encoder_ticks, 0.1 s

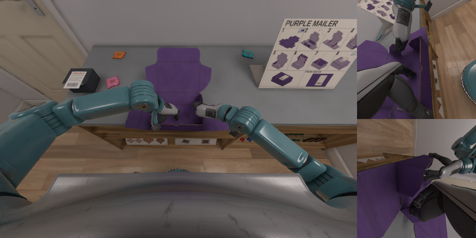R joints 17 39 -38 125 28 -41 -57, 468 -107 809, 80 2 -60, -2 100 0, 0, tips 16 39 124, 22 51 125, 5 51 125. L joints 62 31 -76 119 48 -80 27, 383 56 793, -15 23 -96, -56 78 27, 96, tips 15 7 123, 21 -105 124, 4 -107 125. Torso joints 247. Base. Head 0 63. Camera 154 0 1281, 45 0 -89, 0 -100 0
2246,2497,1613,3468,2371,1586,1399,0,16,39,124,22,51,125,5,51,125,2757,2402,1178,3403,2596,1139,2352,96,15,7,123,21,-105,124,4,-107,125,247,0,0,2048,2048,2766

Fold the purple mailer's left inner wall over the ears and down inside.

2230,2498,1614,3472,2359,1594,1400,0,19,67,110,19,32,115,5,40,119,2759,2389,1170,3370,2617,1131,2336,96,12,7,123,21,-106,124,4,-124,121,247,0,0,2048,2048,2766
